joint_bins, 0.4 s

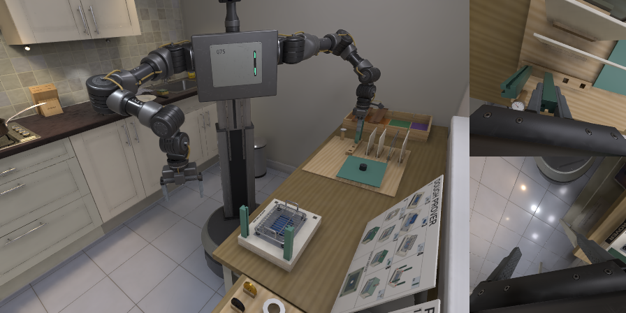R joints 81 36 -103 101 -73 -10 154, 490 -257 885, 0 0 -100, 0 100 0, 110. L joints 85 125 -126 99 -50 -3 -68, 23 684 861, 0 0 -100, 77 -64 0, 20. Torso joints 813. Base. Camera 1228 -142 1413, -88 9 -47, 13 99 -6

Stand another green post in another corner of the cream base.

129 128 128 128 127 129 129 255 118 128 157 161 106 118 176 21 126 128 128 128
